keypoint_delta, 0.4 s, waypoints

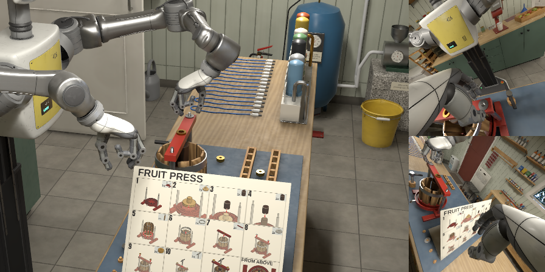R -186 742 1329, 0 100 0, 95 0 32, 36, tips 14 24 134, 25 77 135, 7 77 135, -11 44 71. L -26 814 1812, 4 99 12, 99 -5 12, 36, tips 14 -25 134, 25 -77 135, 7 -78 136, -11 -43 71. Base. Camera 1110, 1 45 89, 100 -2 0

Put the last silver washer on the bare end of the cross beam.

R475518568517500469485500529t500499500i500500500m500501500r500500501 L506452578475502514500500471i500500500m499502499r500500500 B500500500
